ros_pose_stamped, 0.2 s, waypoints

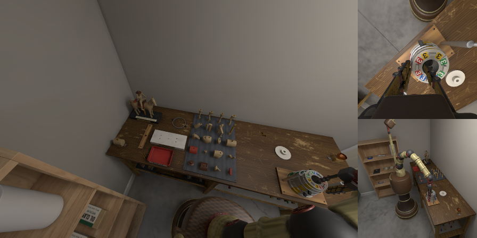R 404 -541 976, 0 0 -100, 60 80 1, 41. Base. Head 16 52. Camera 48 204 1767, 59 17 -79, 27 -96 0
pose: {position: {x: 0.4036, y: -0.5407, z: 0.9761}, orientation: {x: 0.319, y: 0.948, z: 0.002, w: 0.001}}
gripper: {position: 0.0407}
base: {forward: 0.0000, left: 0.0000, turn_left: 0.000}
head: {pan: 0.272, tilt: 0.909}

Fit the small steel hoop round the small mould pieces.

pose: {position: {x: 0.4046, y: -0.5411, z: 0.9909}, orientation: {x: 0.319, y: 0.948, z: 0.004, w: 0.002}}
gripper: {position: 0.0278}
base: {forward: 0.0001, left: -0.0006, turn_left: 0.000}
